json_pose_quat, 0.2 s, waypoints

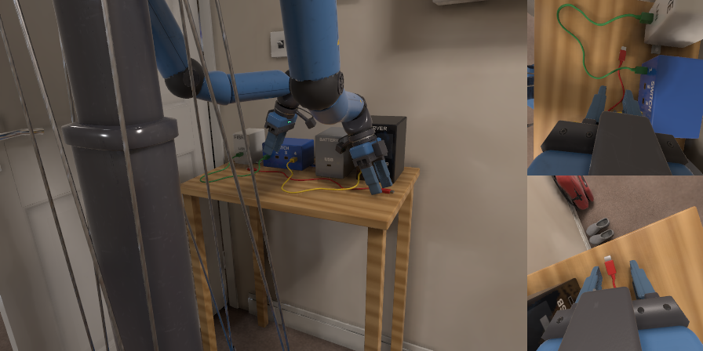R 456 -261 19, -8 -40 -91, -98 19 0, 53. L 485 86 88, 3 41 -91, 100 -8 0, 33. Base. Camera -493 -494 369, 80 51 -31, 52 -85 -6
{"right": {"position": [0.456, -0.261, 0.019], "rotation": [0.160, 0.622, -0.755, 0.132], "gripper": 0.053}, "left": {"position": [0.485, 0.086, 0.088], "rotation": [0.142, -0.719, -0.663, -0.153], "gripper": 0.033}, "base": [0.000, 0.000, 0.000]}

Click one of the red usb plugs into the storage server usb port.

{"right": {"position": [0.456, -0.262, 0.019], "gripper": 0.013}, "left": {"position": [0.486, 0.086, 0.089]}}
